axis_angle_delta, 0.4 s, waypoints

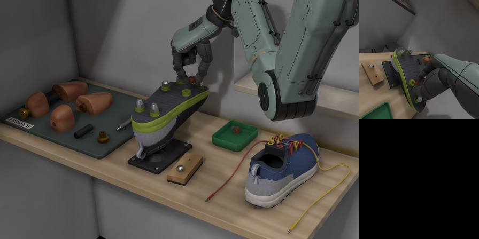R 553 -325 1000, 8 -13 -99, 86 50 0, 4, tips 20 39 148, 21 71 150, 8 54 76, -14 52 67. Camera -183 850 1647, 48 -73 -49, -85 -53 -4

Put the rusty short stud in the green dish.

position: -9.4 -5.3 -11.4; rotation: 0.88 0.48 0.00 8.5; gripper: 0.0; thumb: 0.3 1.7 -0.5; index: 0.3 -1.7 -0.6; middle: 0.0 -0.1 0.0; ring: 0.0 0.0 0.0
